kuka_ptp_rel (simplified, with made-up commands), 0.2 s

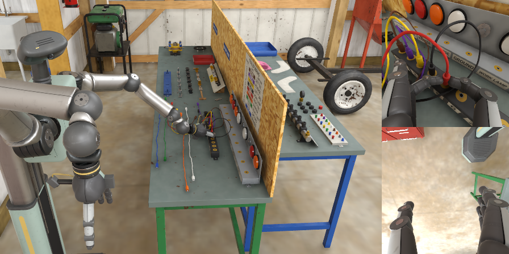R joints 6 143 -18 94 -77 52 -2, 340 -592 435, 0 0 -100, 0 100 0, 126, tips 0 -75 145, 23 74 147, 0 74 147, -23 74 147. L joints 74 45 -111 72 -12 -53 -138, 762 463 51, 75 49 -45, 57 -82 4, 7, tips 0 14 129, 23 -84 143, 0 -11 132, -23 -78 145. Torso joints 819. Base. Camera 537 -1236 1057, 5 87 -49, 100 -6 0

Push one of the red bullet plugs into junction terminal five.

R: PTP_REL {A1 -0.05, A2 0.00, A3 0.04, A4 -0.02, A5 0.00, A6 0.01, A7 0.02}
L: PTP_REL {A1 -0.19, A2 -0.10, A3 -0.16, A4 -0.06, A5 0.25, A6 -0.07, A7 0.06}
L: GRIP(0.0)
